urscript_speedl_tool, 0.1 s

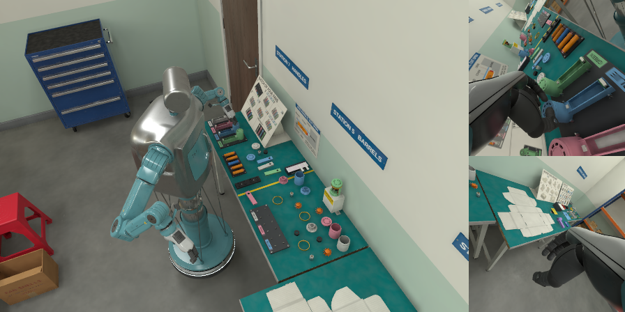R -266 1206 664, 1 100 0, 74 -1 -67, 38, tips 15 20 125, 21 73 125, 4 73 125. L -114 1452 1735, 18 98 12, -53 0 84, 8, tips 18 -31 106, 18 -63 108, 7 -44 74. Base. Camera 1536, -5 71 70, 100 7 0

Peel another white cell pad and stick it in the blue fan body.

speedl(in_tool([0.000, 0.000, 0.000, 0.00, 0.00, 0.00]), a=5) # right
rq_move(154) # right
set_thumb([0.000, 0.000, 0.000]) # right
set_index([0.000, 0.000, 0.000]) # right
set_middle([0.000, 0.000, 0.000]) # right
speedl(in_tool([-0.043, -0.235, 0.007, -0.12, 0.07, -0.57]), a=5) # left
rq_move(235) # left
set_thumb([0.000, 0.000, 0.000]) # left
set_index([0.000, 0.000, 0.000]) # left
set_middle([0.000, 0.000, 0.000]) # left
set_base([0.000, 0.000, 0.00])
